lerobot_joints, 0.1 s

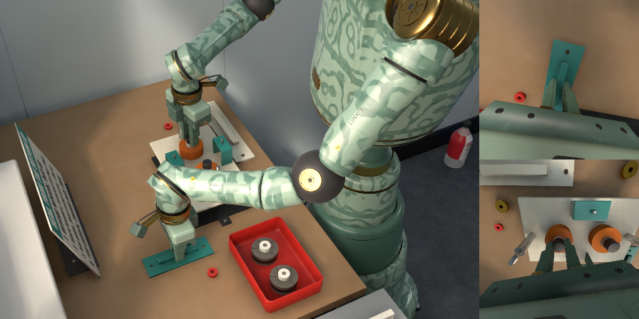R joints 39 11 -60 81 73 -113 59, 418 -55 107, 1 0 -100, -53 85 -1, 21. L joints 35 17 -45 59 60 -90 72, 469 209 19, 1 1 -100, 32 -95 -1, 13. Torso joints 466. Base. Camera 440 1019 1059, -9 -72 -69, -99 13 0
{"right_j1.pos": 39.3, "right_j2.pos": 11.0, "right_j3.pos": -59.7, "right_j4.pos": 80.7, "right_j5.pos": 73.3, "right_j6.pos": -112.9, "right_j7.pos": 58.5, "right_grip.pos": 19, "left_j1.pos": 34.6, "left_j2.pos": 17.0, "left_j3.pos": -45.1, "left_j4.pos": 59.1, "left_j5.pos": 60.5, "left_j6.pos": -90.1, "left_j7.pos": 71.8, "left_grip.pos": 12, "t1.pos": 465.9, "forward.pos": 0.0, "left.pos": 0.0, "turn_left.pos": 0.0}

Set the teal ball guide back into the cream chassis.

{"right_j1.pos": 38.9, "right_j2.pos": 11.0, "right_j3.pos": -59.9, "right_j4.pos": 80.0, "right_j5.pos": 72.6, "right_j6.pos": -112.0, "right_j7.pos": 57.9, "right_grip.pos": 0, "left_j1.pos": 34.8, "left_j2.pos": 16.9, "left_j3.pos": -45.1, "left_j4.pos": 58.8, "left_j5.pos": 60.6, "left_j6.pos": -90.2, "left_j7.pos": 71.7, "left_grip.pos": 0, "t1.pos": 465.1, "forward.pos": 0.1, "left.pos": 0.1, "turn_left.pos": 0.0}
